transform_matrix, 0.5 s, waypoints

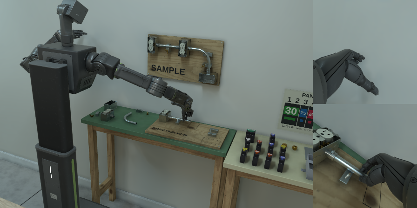R 481 -551 928, 0 11 -99, 100 -2 0, 10, tips 12 28 104, 20 51 105, 7 51 106, -8 34 48, -17 32 45. L 517 244 1416, 82 -57 -7, -58 -82 0, 81, tips 13 10 103, 18 -89 104, 3 -89 105, -11 -90 102, -24 -88 86. Base. Camera -1200 -1085 1717, 85 37 -36, 41 -91 3
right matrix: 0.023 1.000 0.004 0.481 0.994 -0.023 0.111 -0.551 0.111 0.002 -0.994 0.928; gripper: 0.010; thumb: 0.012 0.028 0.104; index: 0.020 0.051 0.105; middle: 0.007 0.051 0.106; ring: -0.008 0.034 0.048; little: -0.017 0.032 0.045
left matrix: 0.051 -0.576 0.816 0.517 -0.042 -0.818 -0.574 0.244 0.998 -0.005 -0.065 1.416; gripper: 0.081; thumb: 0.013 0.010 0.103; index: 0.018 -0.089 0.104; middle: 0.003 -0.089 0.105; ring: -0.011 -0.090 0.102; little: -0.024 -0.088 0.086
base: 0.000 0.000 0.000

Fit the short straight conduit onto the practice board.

right matrix: 0.017 1.000 0.002 0.481 0.993 -0.017 0.118 -0.531 0.118 0.000 -0.993 0.927; gripper: 0.000; thumb: 0.017 0.059 0.088; index: 0.018 0.036 0.099; middle: 0.004 0.036 0.098
left matrix: 0.050 -0.576 0.816 0.517 -0.040 -0.818 -0.574 0.245 0.998 -0.004 -0.063 1.416
